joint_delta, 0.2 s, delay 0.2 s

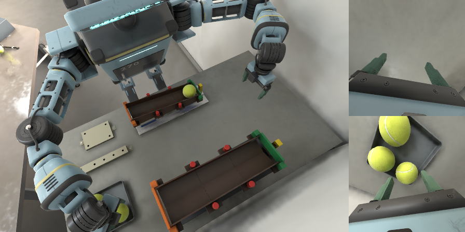R joints 122 35 -94 54 -87 87 -24, 663 -337 73, 0 2 -100, -70 72 1, 74. L joints 131 72 -97 107 -86 92 126, 470 405 111, -1 0 -100, 100 0 -1, 104. Torso joints 358. Base. Camera 764 -93 794, -44 15 -89, 45 89 -7

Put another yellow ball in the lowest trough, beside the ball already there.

R481497477497507462498500 L501500501500501501500500 T499 B500500500
